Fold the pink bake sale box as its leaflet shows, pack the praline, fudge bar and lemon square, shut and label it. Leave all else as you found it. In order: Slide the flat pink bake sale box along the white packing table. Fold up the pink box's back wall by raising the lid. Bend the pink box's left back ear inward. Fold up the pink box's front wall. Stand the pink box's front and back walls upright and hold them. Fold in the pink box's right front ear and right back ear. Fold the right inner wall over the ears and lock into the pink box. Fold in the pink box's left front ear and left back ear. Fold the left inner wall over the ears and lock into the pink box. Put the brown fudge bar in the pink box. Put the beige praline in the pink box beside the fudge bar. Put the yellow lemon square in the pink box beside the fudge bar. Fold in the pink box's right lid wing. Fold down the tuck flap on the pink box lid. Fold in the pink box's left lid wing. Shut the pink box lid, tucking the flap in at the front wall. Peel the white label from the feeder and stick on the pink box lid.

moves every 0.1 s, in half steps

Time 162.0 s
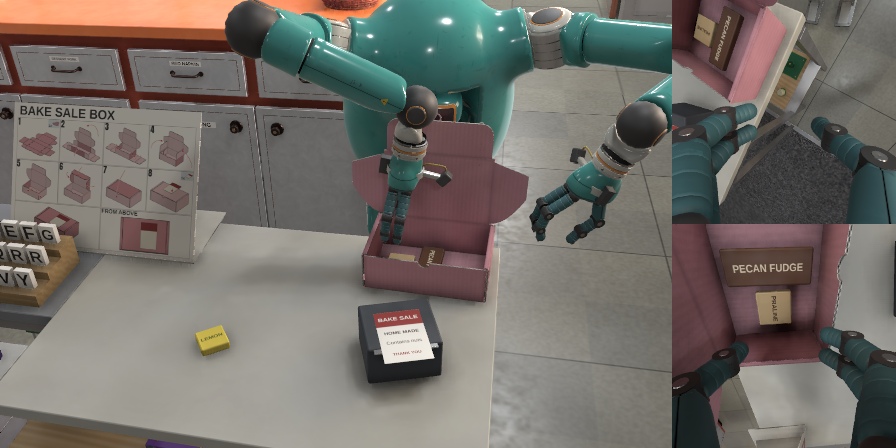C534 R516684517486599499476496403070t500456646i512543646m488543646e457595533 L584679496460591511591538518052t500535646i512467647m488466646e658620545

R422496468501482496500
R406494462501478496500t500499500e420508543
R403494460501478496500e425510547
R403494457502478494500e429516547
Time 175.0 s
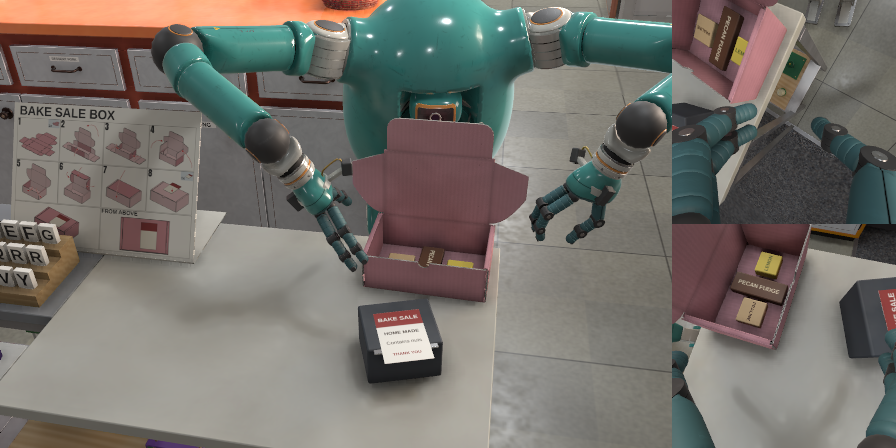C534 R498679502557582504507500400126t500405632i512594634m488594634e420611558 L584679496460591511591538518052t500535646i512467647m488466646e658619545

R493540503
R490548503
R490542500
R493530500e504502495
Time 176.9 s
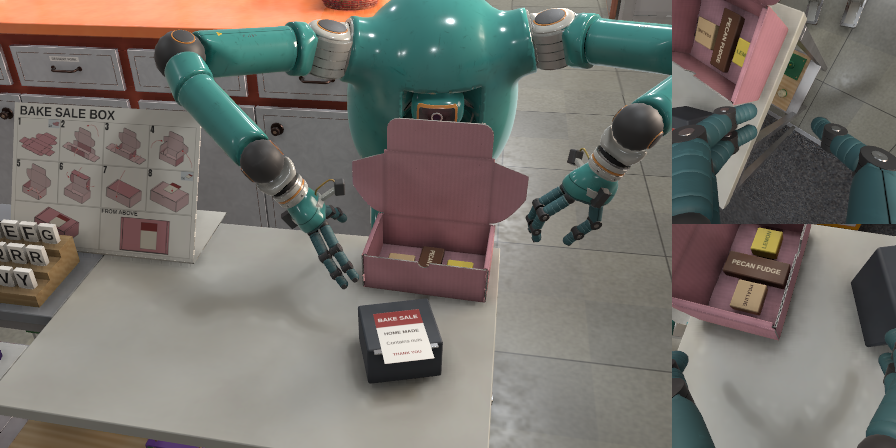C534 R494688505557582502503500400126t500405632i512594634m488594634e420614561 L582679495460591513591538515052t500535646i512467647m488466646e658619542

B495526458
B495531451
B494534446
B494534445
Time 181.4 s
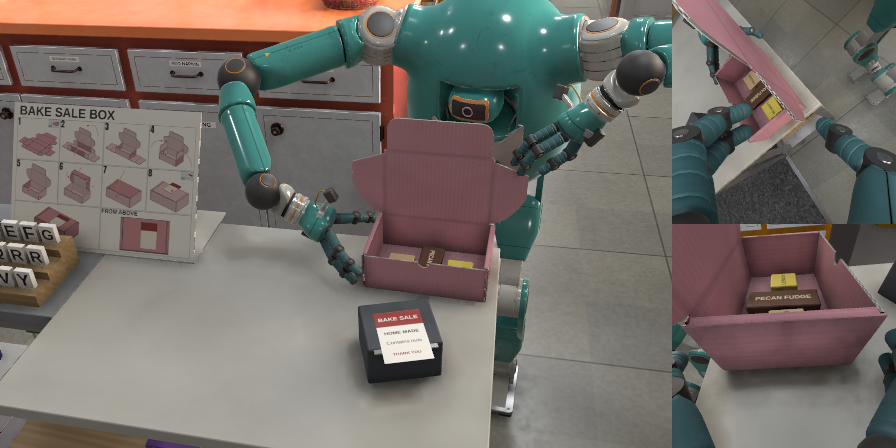C534 R506703524587543475472500404126t500405632i512594634m488594634e439647606 L578660521440578516572544553062t500540646i512461647m488461646e685609533

R516508494497500493500e506528499
Re503514500
R503502500
hold
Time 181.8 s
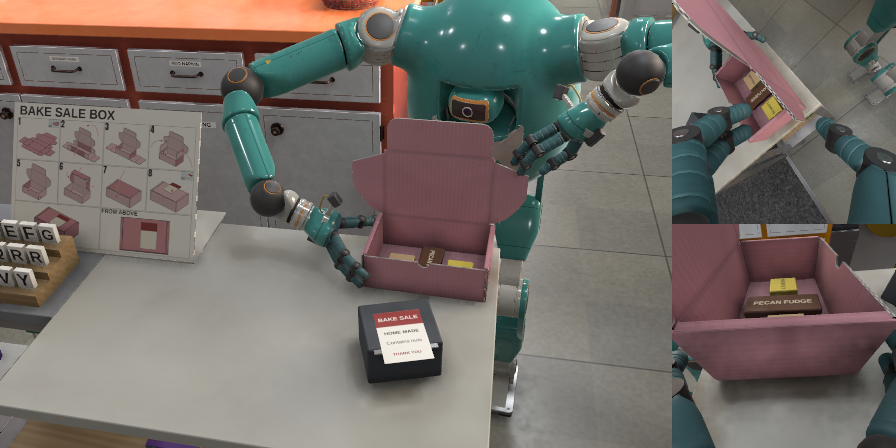C534 R508704523588540475472500404126t500405632i512594634m488594634e440650606 L578660521440578516572544553062t500540646i512461647m488461646e685609533

hold
Rt500506505i500496502m500496503
Rt500507505i500496503m500495503e500506503
Rt500507506i500496503
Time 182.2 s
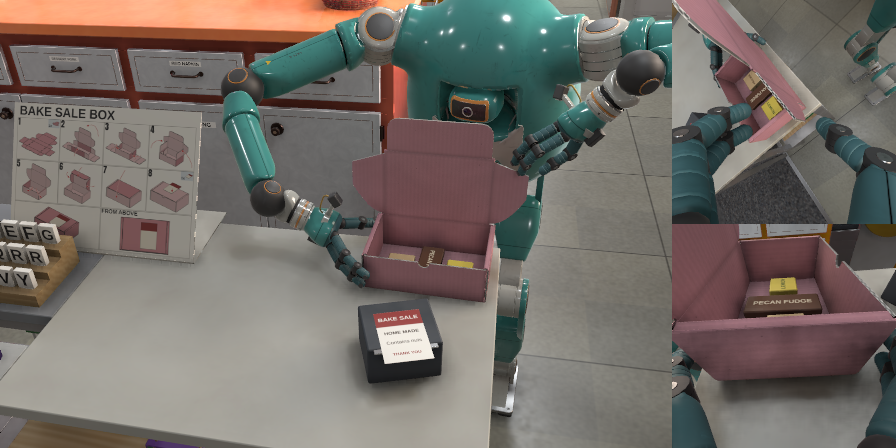C534 R508705523588540475472500404126t500410636i512591636m488591636e440651606 L578660521440578516572544553062t500540646i512461647m488461646e685609533

Rt500507505i500495504m500496503e501510506
Rt500507505i500493505m500495504
R500502503t500509505i500493505m500495504e502510504
Rt500504502i500493504m500494504e502512504
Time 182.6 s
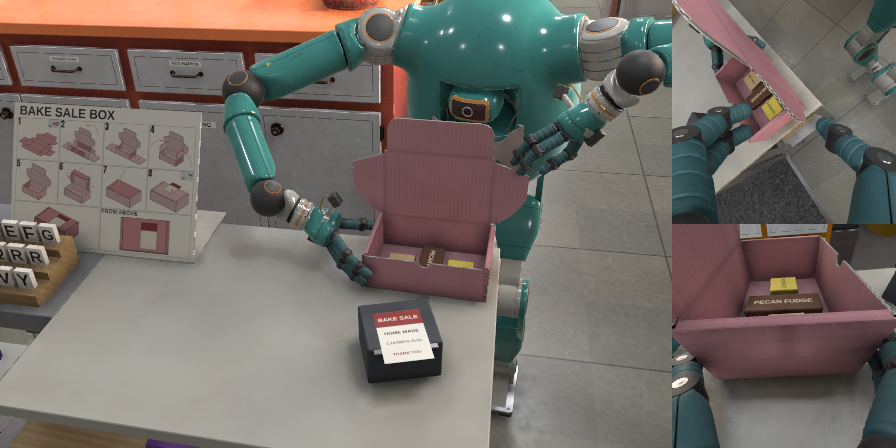C534 R508704524588540475472500404126t500417641i512586640m488586640e440653607 L578660521440578516572544553062t500540646i512461647m488461646e685609533

Rt500501500i500498501m500493504
Ri500499500m500494504
Rt500499499i500497501m500499500
R500500500502498501500t500509504i500491504m500494502
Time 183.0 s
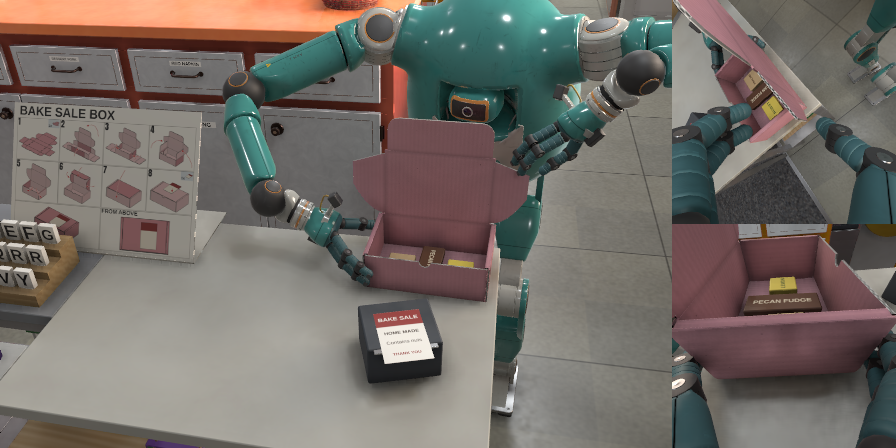C534 R508705524588540475472500404126t500416640i512585640m488582642e440654607 L578660521440578516572544553062t500540646i512461647m488461646e685609533

Rt500519508i500484507m500487505
R500500500500500500500t500526509i500480508m500481507
hold
hold
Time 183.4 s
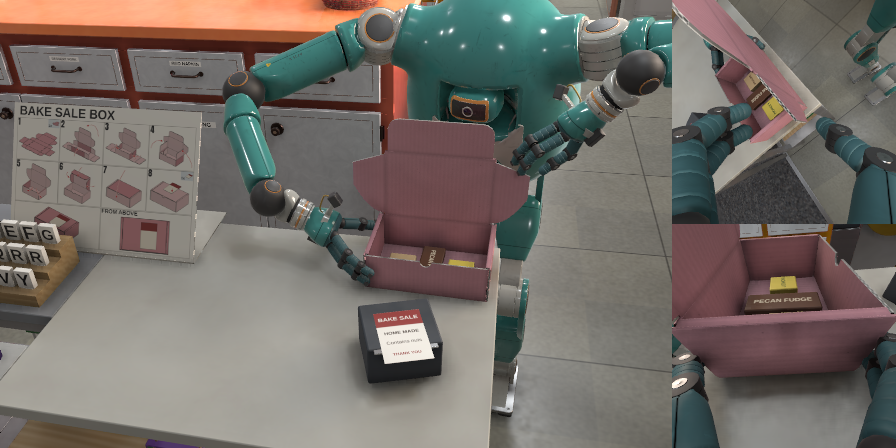C534 R508704524588541475473500404126t500421642i512582641m488580643e440653607 L578660521440578516572544553062t500540646i512461647m488461646e685609533

Rm500482506 L494508501
L488516503
L475530507498502499500
L469540509497504500500
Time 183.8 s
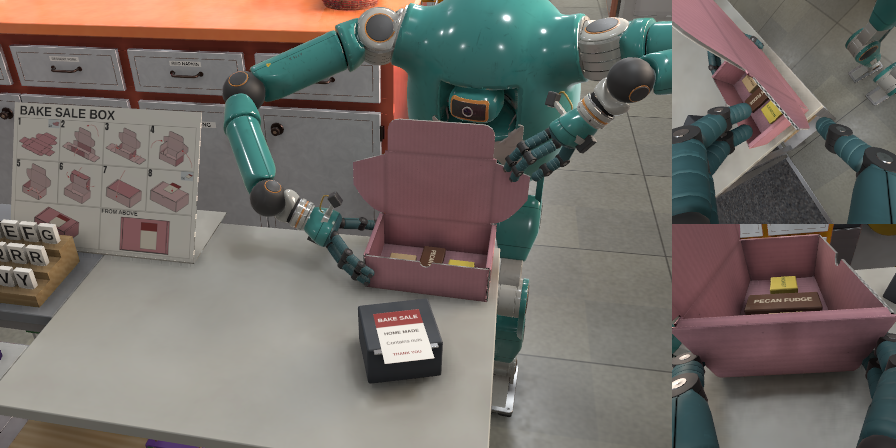C534 R508704524588541475473500404126t500421642i512582641m488580642e440653607 L574665522441579516573544552062t500540646i512461647m488461646e683610530

L466542510496510502500e470510466
L470534508495516504500
L478522504490528510500
L486512499485538514500
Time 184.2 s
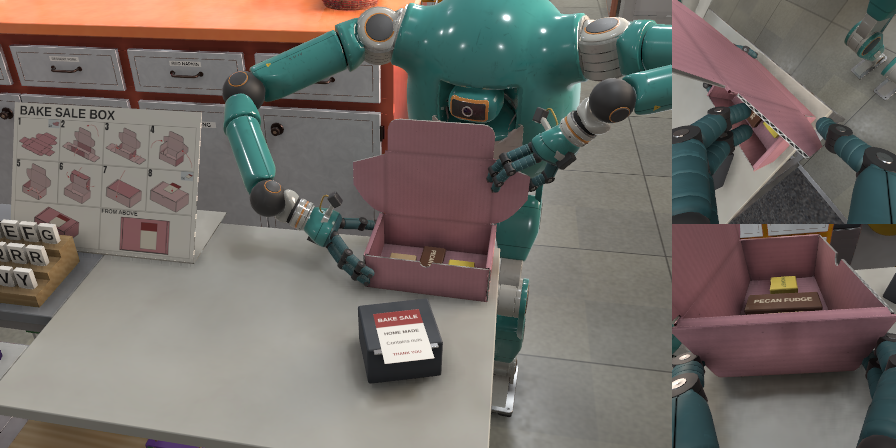C534 R508704524588541475473500404126t500421642i512582641m488580643e440653607 L569671524440577522578551537062t500540646i512461647m488461646e677613523

L491502496482546514500
L492500497483550513500
L494500495483552510500
L493500493484554508500
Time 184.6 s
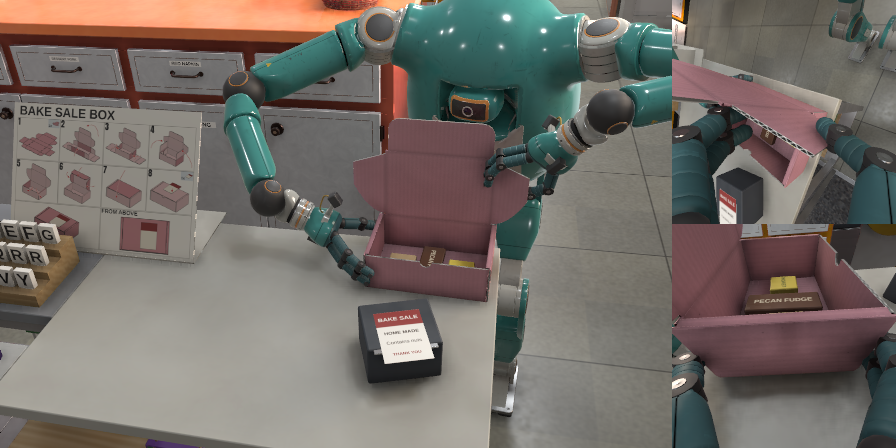C534 R508704524588541475473500404126t500421642i512582641m488580642e440653607 L567671523444575534580560500062t500540646i512461647m488461646e674617520

L491500491484554508500
L490500490487552511500e463512473
L488498486494546515500e463514476
L483494483499540519500e469528478
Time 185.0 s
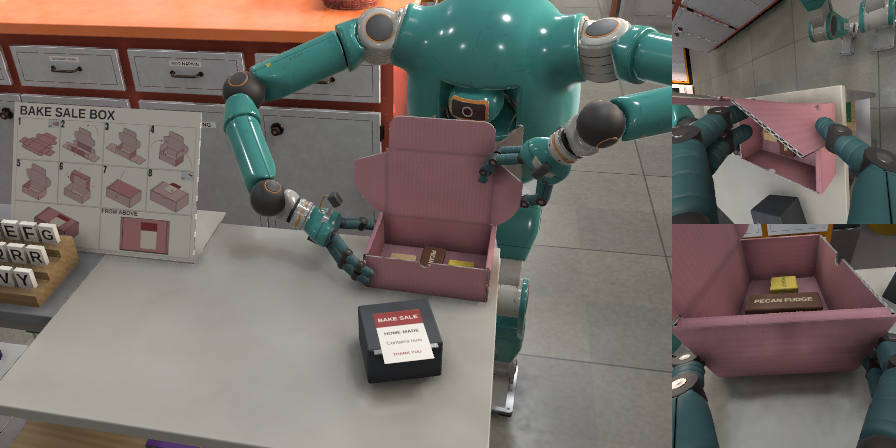C534 R508704524588541475472500404126t500421642i512582641m488580642e440653607 L565671521451573547569566469061t500540646i512461647m488461646e666620514

L480492480504526522500e477532484
L478490479510514524500e485528489
L482486480515504531500t500500499
L489488485518498537500t500499499
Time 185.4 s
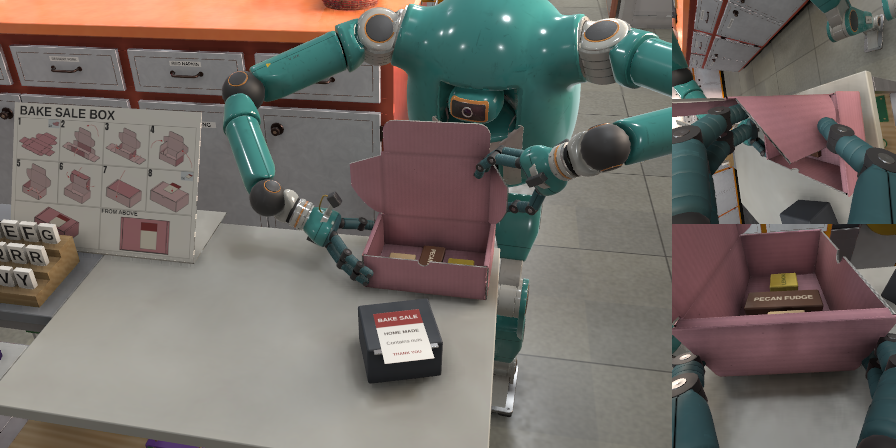C534 R508704524588541475472500404126t500421642i512582641m488580642e440653607 L561668517445562557554578468063t500542646i512461647m488461646e663627512

L500490490513498547500
L506492495507502552500e534564522
L511494498500506554500t500497500e531578525
L513496502493508554500e527582527
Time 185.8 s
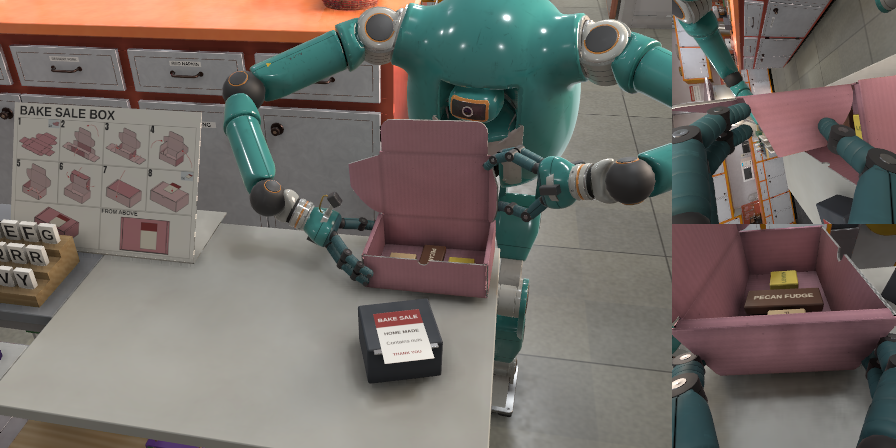C534 R508704524588541474472500404126t500421643i512582641m488580642e440653607 L562666516428535560522594472064t500542645i512461647m488461646e670640516

L515498506484510550500e519584528
Rm500481507 L515500511475510546500t500497500e512578528
L513504512465510542500e509566526
L511506515457512536500t500498501e506550522
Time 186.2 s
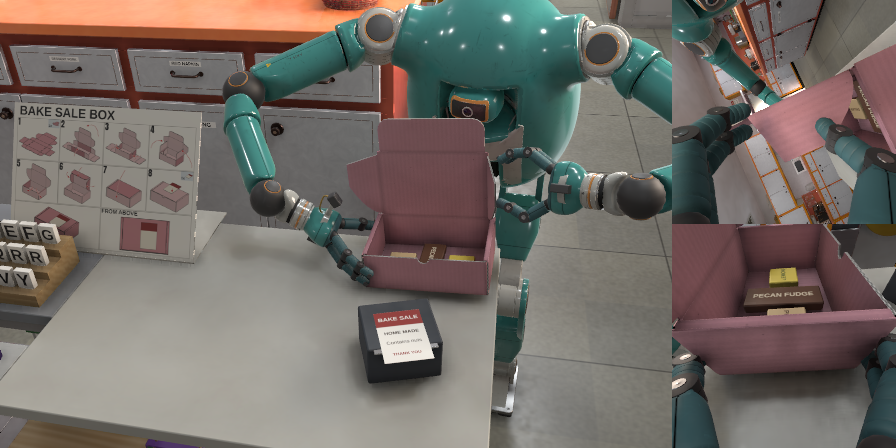C534 R508705524588540474472500404126t500421643i512582641m488580643e440653607 L566666518423520561485587452061t500539645i512461647m488461646e673656522

L508506516453510528500e508526516
L506506516450508525500e514508515
L506508516449506520500e519498514
L503508517449502515500t500501500e524490515
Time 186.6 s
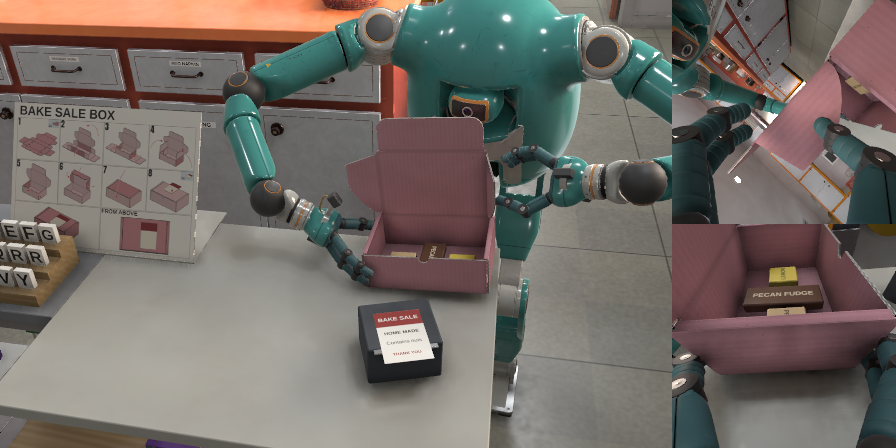C534 R508705524588540475472500404126t500421643i512582641m488580643e440653607 L567668521422530555470560426060t500538646i512461647m488461646e676659526

L500510517449496513500e529484518
L498510516453492511500e531482522
L499506512464492509500t500502500e528482520
L497504508478494506500
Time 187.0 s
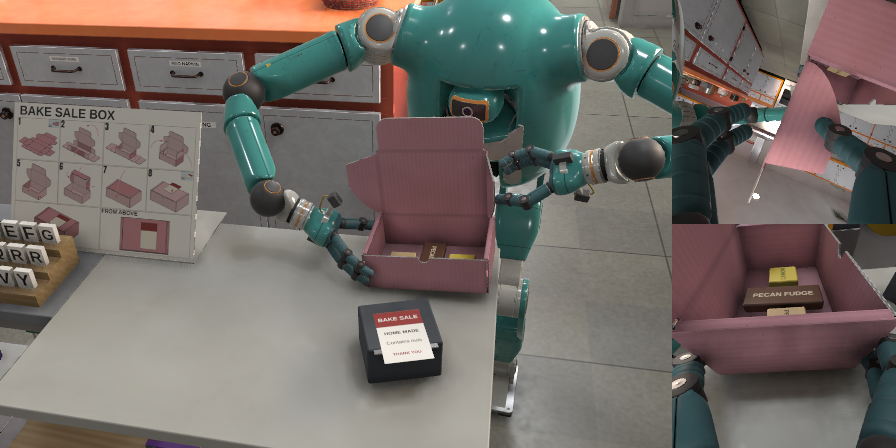C534 R508704524588540475472500404126t500421643i512582641m488580643e440653607 L567669523417539540471532410061t500539646i512461647m488461646e683655530

L498504503490496503500
hold
L500500500500500500500
hold
L497500500t500496500i500504500m500504500
L493500503497498500500t500488500i500512500m500512500
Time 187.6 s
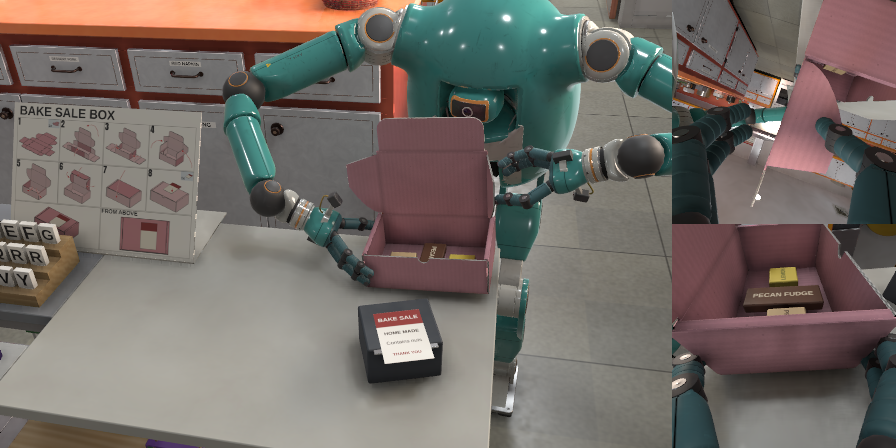C534 R508704524588541475472500404126t500421643i512582641m488580643e440653607 L567670524416540538472529409060t500539646i512461647m488462646e684654531

L490502507497496500500t500488500i500512500m500512500
L482504514494494501500t500488500i500512500m500512500
L477506515492492501500t500487500i500512500m500512500
L472506515489492502500t500488500i500512500m500512500
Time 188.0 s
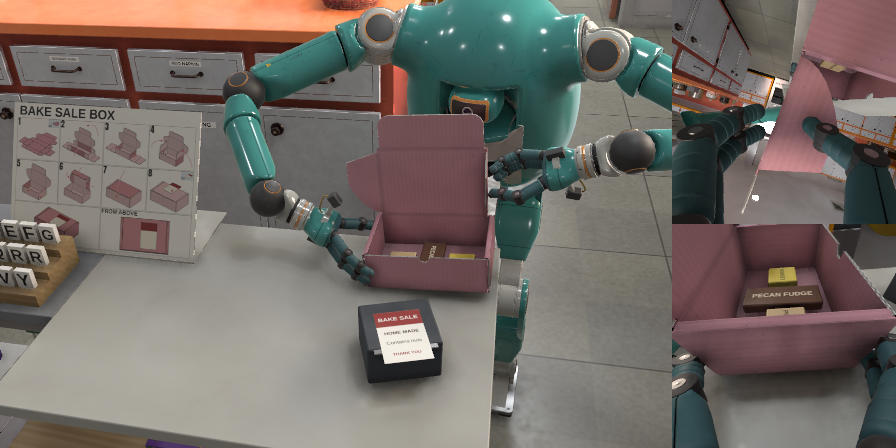C534 R508704524588541475473500404126t500421642i512582641m488580643e440653607 L564670525415541532477525406032t500525646i512476647m488476647e684653531

L473506513489494502500t500496499i500503499m500503499
L477504508489496502500t500496498i500503499m500503499
L478504506489498502500t500492497i500505498m500506498
L479504505489498502500t500492498i500506499m500507499
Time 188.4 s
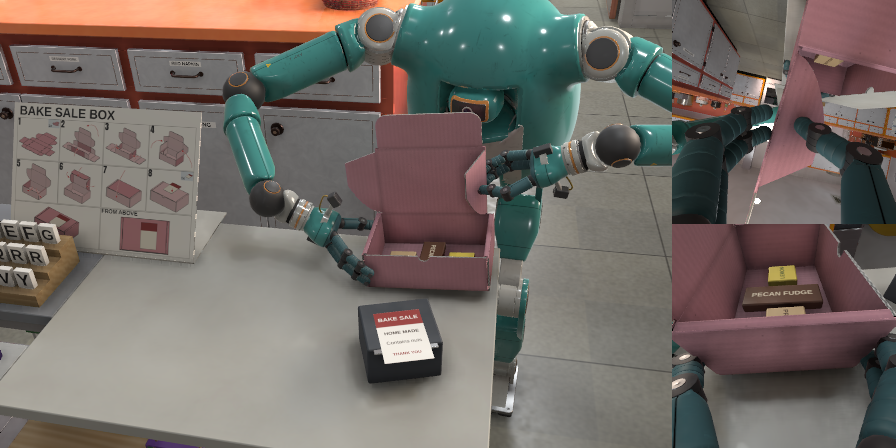C534 R508704524588541476473500404126t500421642i512582641m488580643e440654607 L559671527413542526480517404018t500517644i512482646m488481646e682653529

L479504505490498503500t500496499i500503499m500504499
L481504506492496501500t500498500i500501500
L483504507494496501500m500503499e491492489
L487504508497498500500
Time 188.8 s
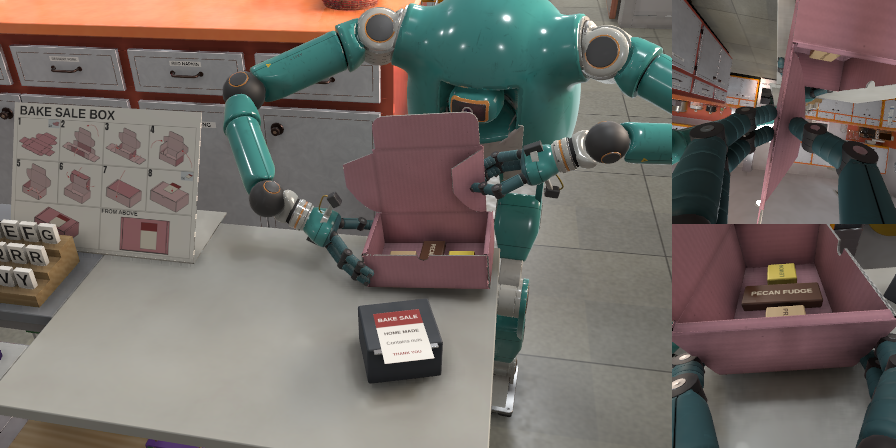C534 R508705524588541476473500404126t500421642i512582641m488580643e440654607 L555672528412542521482510402011t500513643i512485645m488484645e680652527

L490502507497498500500i500501500m500503500
L491502509t500498500m500503500
L494502508t500497500i500502500m500503500
L494502508t500496499i500503499m500504499
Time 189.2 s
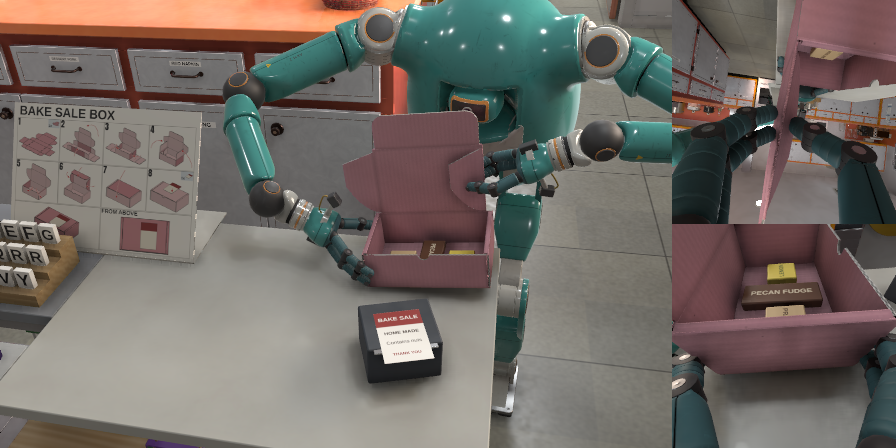C534 R508705524588541476474500404126t500421642i512582641m488580643e440654607 L553672530412542519483509402009t500512643i512486645m488486645e679652526

Lt500495499i500504499m500505499
L496502505t500495499i500504499m500505499
Lt500495498i500504499m500506498
L500500503t500497499i500502500m500504499
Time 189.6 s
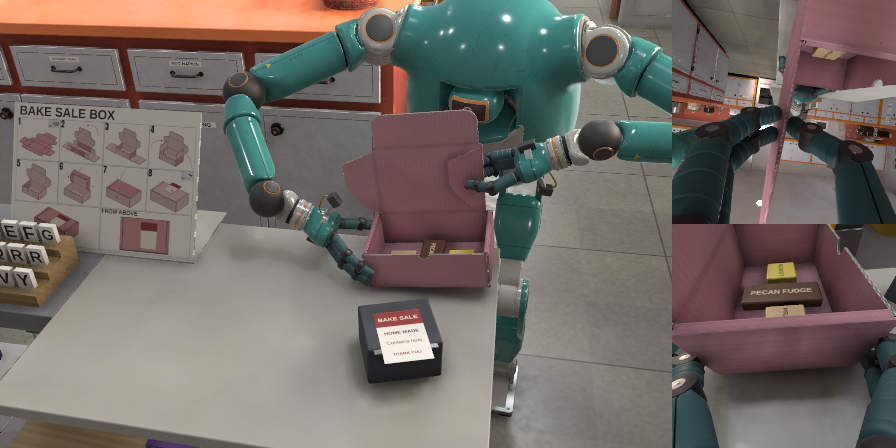C534 R508705524588541476474500403126t500420642i512581642m488580643e440654607 L553672531412542519483509402003t500510643i512491644m488488645e679652525

Lt500499500i500499501m500502500
L502500501t500501501i500498501m500501500
Lt500502501i500497501m500500501
Lt500502501i500497501m500499501
hold
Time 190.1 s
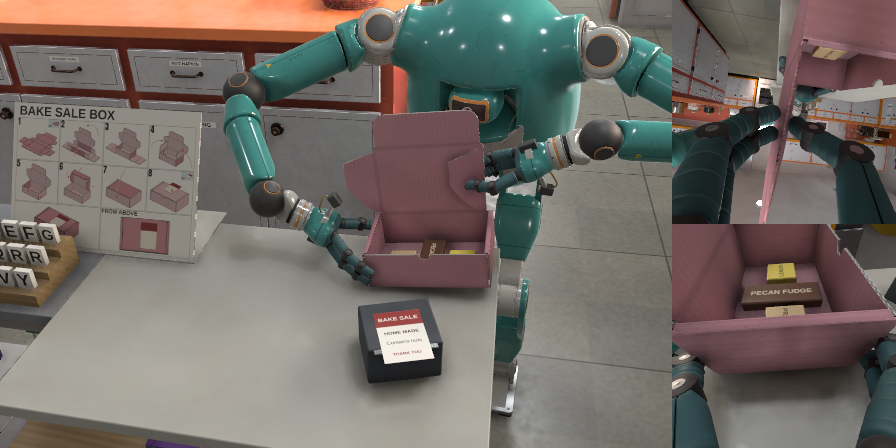C534 R508705524588541476474500403126t500420642i512581642m488580643e440654607 L553672531412542519483509402007t500512644i512489645m488487646e679652526

Lt500501501i500498501m500499500
hold
hold
Li500499500
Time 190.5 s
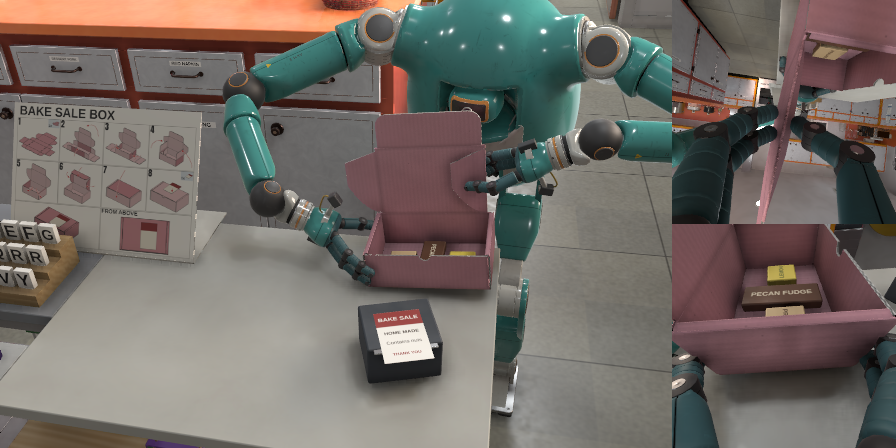C534 R508704524588541476474500404126t500420642i512581642m488580643e440654607 L553672531412542519483509402011t500514645i512487646m488486646e679652526

Re501506506 L500500500500502500500t500504501i500495501m500496501
L501500498t500531505i500470504m500470504
Re501510506 L502502494497502500500t500559499i500444499m500442498
R500500500 L505502489497504500500t500567487i500432488m500432488
